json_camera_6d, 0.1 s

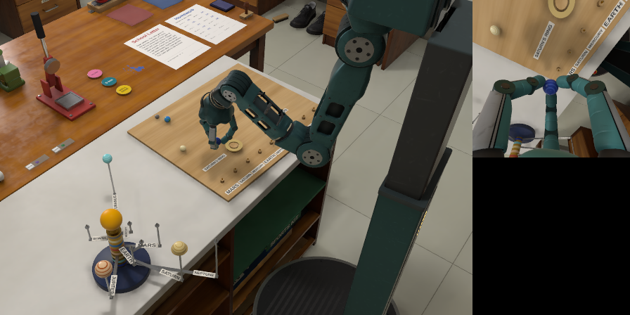R -55 -48 1528, -1 72 70, 73 48 -48, 20, tips 0 -19 152, 16 9 151, -15 9 152. Base. Camera 1167, 2 -73 -69
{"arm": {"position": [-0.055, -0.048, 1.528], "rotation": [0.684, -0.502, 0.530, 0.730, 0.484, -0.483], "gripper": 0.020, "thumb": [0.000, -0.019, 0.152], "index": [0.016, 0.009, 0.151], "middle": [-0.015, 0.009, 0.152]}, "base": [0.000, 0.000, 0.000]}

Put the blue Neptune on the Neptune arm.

{"arm": {"position": [-0.078, -0.023, 1.487], "rotation": [0.571, -0.560, 0.600, 0.820, 0.406, -0.403], "gripper": 0.005, "thumb": [0.000, -0.014, 0.149], "index": [0.009, 0.005, 0.148], "middle": [-0.007, 0.005, 0.148]}, "base": [0.000, 0.000, 0.000]}
